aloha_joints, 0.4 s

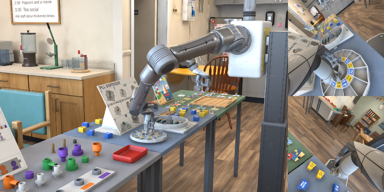R joints 66 71 -90 106 -76 91 35, 386 -327 183, 0 0 -100, -98 -18 0, 14, tips 15 29 134, 17 72 135, 7 47 80, -11 44 71. L joints 51 68 -96 91 -43 27 86, 492 272 46, 0 0 -100, -14 99 0, 31, tips 15 -28 134, 25 -75 135, 6 -75 135, -11 -70 131. Torso joints 823. Base. Camera -314 1921 600, 44 -88 -20, -89 -45 0
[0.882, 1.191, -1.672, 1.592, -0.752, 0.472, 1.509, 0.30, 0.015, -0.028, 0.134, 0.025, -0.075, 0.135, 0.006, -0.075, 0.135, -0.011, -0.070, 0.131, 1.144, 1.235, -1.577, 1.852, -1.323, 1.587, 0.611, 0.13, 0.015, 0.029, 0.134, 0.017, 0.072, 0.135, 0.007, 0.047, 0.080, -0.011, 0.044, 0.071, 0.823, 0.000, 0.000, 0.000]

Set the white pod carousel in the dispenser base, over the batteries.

[1.141, 1.125, -1.752, 1.703, -0.858, 0.602, 1.650, 0.15, 0.016, -0.045, 0.129, 0.024, -0.063, 0.132, 0.006, -0.068, 0.133, -0.011, -0.070, 0.131, 1.144, 1.235, -1.577, 1.851, -1.323, 1.587, 0.610, 0.13, 0.015, 0.029, 0.134, 0.016, 0.072, 0.135, 0.007, 0.047, 0.081, -0.011, 0.044, 0.071, 0.823, 0.000, 0.000, 0.000]
